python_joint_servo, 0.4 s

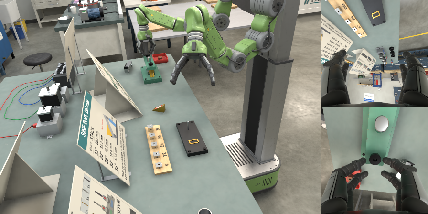R joints 18 8 67 39 117 151 95, 547 -349 130, 0 0 -100, 100 7 0, 37, tips 19 -26 146, 18 27 146, -18 24 146, -18 -24 146. L joints 14 9 49 88 87 150 54, 535 435 285, 30 57 -77, -88 47 0, 126, tips 18 74 147, 18 -74 147, -18 -74 147, -18 74 147. Torso joints 760. Base. Camera 851 1256 737, -18 -82 -54, -96 27 -8
right.servo_j([0.315, 0.143, 1.167, 0.681, 2.038, 2.644, 1.652])
right.gripper.move(0.037)
right.move_thumb(0.019, -0.026, 0.146)
right.move_index(0.018, 0.027, 0.146)
right.move_middle(-0.018, 0.024, 0.146)
right.move_ring(-0.018, -0.024, 0.146)
left.servo_j([0.249, 0.163, 0.861, 1.537, 1.516, 2.622, 0.951])
left.gripper.move(0.126)
left.move_thumb(0.018, 0.074, 0.147)
left.move_index(0.018, -0.074, 0.147)
left.move_middle(-0.018, -0.074, 0.147)
left.move_ring(-0.018, 0.074, 0.147)
torso.move(0.760)
base.move(0.000, 0.000, 0.000)

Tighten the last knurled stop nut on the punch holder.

right.servo_j([0.287, 0.173, 1.254, 0.498, 2.160, 2.490, 0.854])
right.gripper.move(0.036)
right.move_index(0.018, 0.026, 0.146)
right.move_middle(-0.018, 0.026, 0.146)
right.move_ring(-0.018, -0.025, 0.147)
left.servo_j([0.249, 0.162, 0.862, 1.538, 1.516, 2.622, 0.950])
